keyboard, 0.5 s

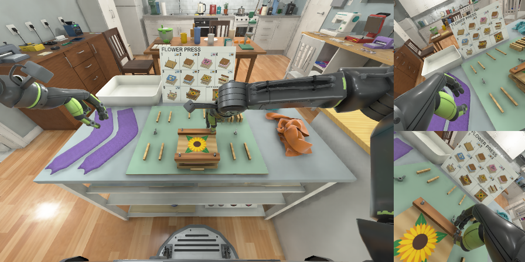R 57 366 373, 0 100 0, -12 0 99, 18, tips 14 30 124, 23 62 125, 6 63 126, -10 40 66, -21 39 59. L -310 277 314, 27 96 0, 1 0 -100, 24, tips 15 -28 124, 24 -67 125, 6 -67 125, -10 -40 67, -22 -39 60. Base. Head 0 46. Camera 1257, 0 72 70, 100 0 0

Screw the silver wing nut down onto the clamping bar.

R> r1 w4 e42 x14 thumb 0 1 0 L> a1 x1
